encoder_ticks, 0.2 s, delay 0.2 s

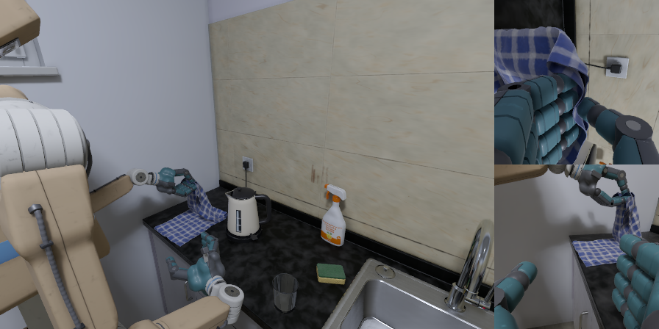R joints -7 8 75 102 -76 -22, 381 -65 926, 31 95 -4, 95 -31 -1, 109, tips 0 -69 181, 43 66 184, 14 66 184, -14 66 184, -43 66 184. L joints 7 9 96 21 -37 168, 665 240 1025, 90 -17 -41, 41 -7 91, 0, tips 0 13 181, 43 -9 184, 14 -9 184, -14 -9 184, -43 -9 184. Torso joints 694. Camera -59 -652 1515, 76 55 -34, 58 -81 -3
1963,2136,2906,3205,1180,1802,109,0,-69,181,43,66,184,14,66,184,-14,66,184,-43,66,184,2132,2154,3138,2284,1622,3964,0,0,13,181,43,-9,184,14,-9,184,-14,-9,184,-43,-9,184,694

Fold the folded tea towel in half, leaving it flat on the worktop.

1963,2136,2906,3205,1180,1802,110,0,-69,180,43,67,184,14,67,184,-14,67,184,-43,66,183,2131,2143,3128,2271,1631,3965,0,0,-15,165,43,4,178,14,4,178,-14,4,178,-43,4,178,694
